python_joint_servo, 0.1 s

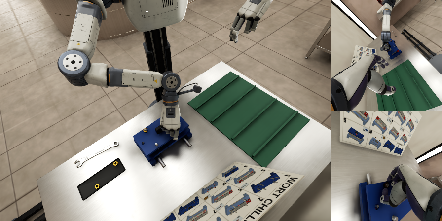R joints 71 27 -101 99 32 -82 106, 553 -92 84, 0 0 -100, 94 -35 0, 15, tips 17 26 106, 17 67 107, 7 44 70, -10 40 62, -22 39 57. L joints 107 83 -95 129 114 -64 -25, 387 243 347, 0 0 -100, -37 93 0, 70, tips 15 -5 125, 24 -89 125, 6 -89 125, -10 -40 66, -22 -40 59. Torso joints 838. Base. Camera 898 -171 745, -57 9 -82, 29 95 -10
right.servo_j([1.237, 0.470, -1.762, 1.735, 0.559, -1.434, 1.842])
right.gripper.move(0.015)
right.move_thumb(0.017, 0.026, 0.106)
right.move_index(0.017, 0.067, 0.107)
right.move_middle(0.007, 0.044, 0.070)
right.move_ring(-0.010, 0.040, 0.062)
right.move_little(-0.022, 0.039, 0.057)
left.servo_j([1.860, 1.449, -1.653, 2.244, 1.984, -1.111, -0.432])
left.gripper.move(0.070)
left.move_thumb(0.015, -0.005, 0.125)
left.move_index(0.024, -0.089, 0.125)
left.move_middle(0.006, -0.089, 0.125)
left.move_ring(-0.010, -0.040, 0.066)
left.move_little(-0.022, -0.040, 0.059)
torso.move(0.838)
base.move(0.000, 0.000, 0.000)

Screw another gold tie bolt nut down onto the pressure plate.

right.servo_j([1.302, 0.600, -1.844, 1.791, 0.550, -1.029, 1.447])
right.gripper.move(0.013)
right.move_thumb(0.017, 0.027, 0.106)
right.move_index(0.017, 0.067, 0.108)
right.move_middle(0.007, 0.044, 0.074)
right.move_ring(-0.010, 0.040, 0.065)
right.move_little(-0.021, 0.039, 0.058)
left.servo_j([1.859, 1.449, -1.653, 2.244, 1.982, -1.110, -0.431])
left.move_index(0.024, -0.090, 0.125)
left.move_middle(0.006, -0.090, 0.125)
torso.move(0.839)
